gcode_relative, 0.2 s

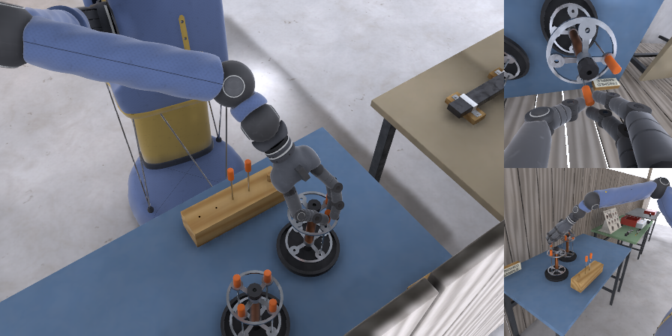R 879 163 244, 50 40 -77, -28 91 29, 4, tips 0 -14 177, 15 16 178, -15 7 177. Base. Camera 1383 -193 1214, -56 20 -80, 36 93 -1

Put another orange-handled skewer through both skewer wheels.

G91 G1 X0.1 Y-0.7 Z-4.2 A0.0 B0.0 C0.0 S0.0
